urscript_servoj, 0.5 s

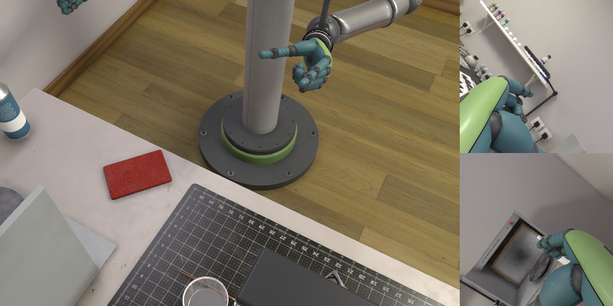R joints -20 35 -7 115 82 12 38, 494 -256 966, 69 72 7, 72 -69 6, 96, tips 15 -12 123, 21 106 124, 4 106 125, -13 107 122, -28 104 102. L joints -9 28 -6 118 110 29 -3, 543 298 1063, 88 -44 19, -40 -90 -19, 72, tips 15 12 123, 15 -106 124, 6 -43 74, -10 -40 66, -22 -39 60. Camera 1100 524 1650, -48 -30 -82, -53 85 0
servoj([-0.3425, 0.6073, -0.1181, 2.0000, 1.4225, 0.2115, 0.6589]) # right
rq_move(0) # right
set_thumb([0.015, -0.012, 0.123]) # right
set_index([0.021, 0.106, 0.124]) # right
set_middle([0.004, 0.106, 0.125]) # right
set_ring([-0.013, 0.107, 0.122]) # right
set_little([-0.028, 0.104, 0.102]) # right
servoj([-0.1524, 0.4837, -0.1122, 2.0676, 1.9167, 0.5061, -0.0525]) # left
rq_move(65) # left
set_thumb([0.015, 0.012, 0.123]) # left
set_index([0.015, -0.106, 0.124]) # left
set_middle([0.006, -0.043, 0.074]) # left
set_ring([-0.010, -0.040, 0.066]) # left
set_little([-0.022, -0.039, 0.060]) # left

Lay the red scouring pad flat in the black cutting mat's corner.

servoj([-0.3423, 0.6085, -0.1185, 1.9996, 1.4218, 0.2121, 0.6607]) # right
servoj([0.0232, 0.3783, -0.2380, 1.8625, 1.3691, 0.1489, 0.3930]) # left
set_index([0.016, -0.106, 0.124]) # left
set_little([-0.021, -0.040, 0.060]) # left
